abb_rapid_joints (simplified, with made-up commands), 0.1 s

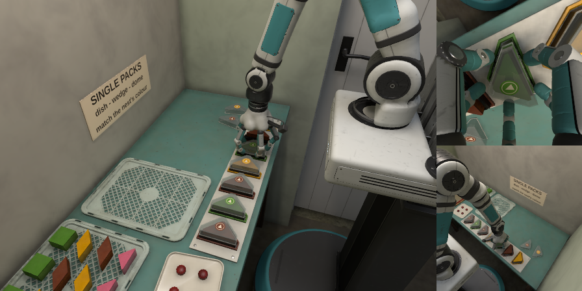R joints 7 23 142 0 15 -19, 376 -39 40, 0 0 -100, 98 20 0, 73, tips 0 -44 147, 41 -13 146, 26 35 147, -26 36 146, -41 -14 146. Torso joints 717. Base. Camera 234 736 662, 26 -74 -62, -94 -33 0
MoveAbsJ [7.2,23.5,141.6,0.4,15.1,-19.0], v10, fine, tool0;
g_MoveTo 72.6;
Set_thumb [0.0,-44.1,146.6];
Set_index [41.0,-12.9,146.5];
Set_middle [26.4,35.4,146.6];
Set_ring [-26.4,35.9,146.3];
Set_little [-41.0,-14.1,146.3];
Set_torso [716.9];
Set_base [0.0,0.0,0.0];

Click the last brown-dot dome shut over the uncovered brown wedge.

MoveAbsJ [7.3,22.4,141.7,0.4,15.9,-19.1], v50, fine, tool0;
g_MoveTo 72.1;
Set_thumb [0.0,-44.0,146.9];
Set_index [41.5,-12.9,146.7];
Set_middle [25.7,34.8,146.6];
Set_ring [-26.1,35.7,146.2];
Set_little [-41.2,-14.5,146.2];
Set_base [-0.1,-0.1,0.0];
